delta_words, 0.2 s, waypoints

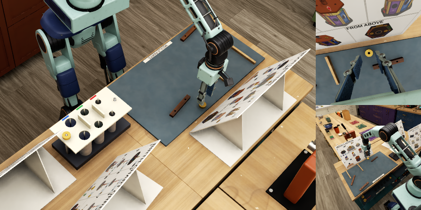R 301 1463 1109, 0 100 1, -62 1 -79, 43. Base. Camera 1539, 7 81 58, 100 -9 0

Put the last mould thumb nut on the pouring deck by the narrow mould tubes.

R left 1 down 24 near 1 tipaway 0 B500500500
